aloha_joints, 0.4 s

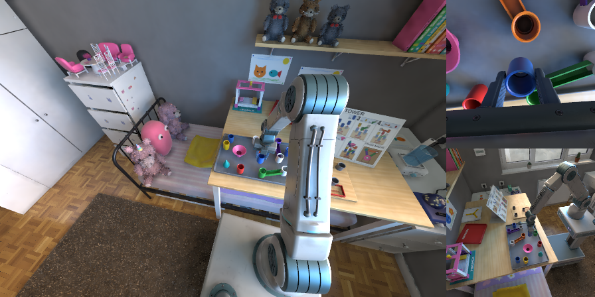R joints -12 38 -2 110 2 32 10, 532 87 101, 0 -1 -100, -2 -100 1, 39. Torso joints 528. Base. Camera -2 170 783, 61 16 -78, 25 -97 0
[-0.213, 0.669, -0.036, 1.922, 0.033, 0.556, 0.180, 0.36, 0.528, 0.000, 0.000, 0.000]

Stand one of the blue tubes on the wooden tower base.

[-0.019, 0.664, -0.056, 1.856, 0.050, 0.627, 0.059, 0.26, 0.528, 0.000, 0.000, 0.000]
